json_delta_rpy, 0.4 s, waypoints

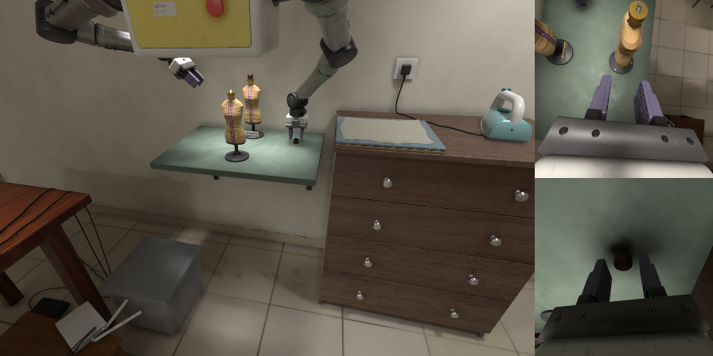R 544 -131 857, -1 0 -100, 0 -100 0, 40. L 360 247 1137, -1 -70 -71, -100 1 0, 35. Base. Camera -642 -305 1340, 83 23 -51, 25 -97 -3

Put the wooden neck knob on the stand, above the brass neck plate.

{"right": {"position": {"x": 1.0, "y": 0.3, "z": -20.5}, "rotation": {"roll": 0.0, "pitch": -0.3, "yaw": 0.0}, "grip": 0.37}, "left": {"position": {"x": 0.2, "y": 0.1, "z": 0.2}}, "base": {"forward": 0.0, "left": -0.1, "turn_left": 0.0}}
